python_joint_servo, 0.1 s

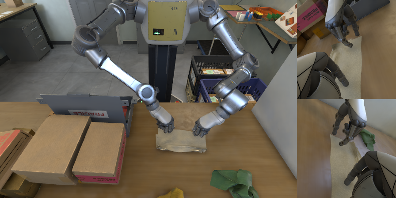R joints 79 39 -110 99 35 -23 62, 631 -9 26, 0 0 -100, 59 81 1, 23, tips 14 24 134, 17 78 135, 7 47 80, -11 43 71. L joints 38 41 -40 95 72 -63 -27, 652 171 26, 0 -1 -100, -36 93 -1, 22, tips 14 -24 134, 17 -78 135, 7 -47 80, -11 -43 71. Torso joints 698. Base. Camera 1099 -71 682, -72 -3 -69, -3 100 -1
right.servo_j([1.370, 0.688, -1.913, 1.722, 0.606, -0.393, 1.076])
right.gripper.move(0.023)
right.move_thumb(0.014, 0.024, 0.134)
right.move_index(0.017, 0.078, 0.135)
right.move_middle(0.007, 0.047, 0.080)
right.move_ring(-0.011, 0.043, 0.071)
left.servo_j([0.667, 0.716, -0.703, 1.657, 1.257, -1.108, -0.475])
left.gripper.move(0.022)
left.move_thumb(0.014, -0.024, 0.134)
left.move_index(0.017, -0.078, 0.135)
left.move_middle(0.007, -0.047, 0.080)
left.move_ring(-0.011, -0.043, 0.071)
torso.move(0.698)
base.move(0.000, 0.000, 0.000)

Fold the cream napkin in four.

right.servo_j([1.368, 0.689, -1.913, 1.721, 0.604, -0.394, 1.076])
right.gripper.move(0.022)
right.move_thumb(0.014, 0.023, 0.134)
right.move_ring(-0.011, 0.043, 0.072)
left.servo_j([0.665, 0.716, -0.703, 1.655, 1.256, -1.107, -0.476])
left.move_middle(0.007, -0.047, 0.079)
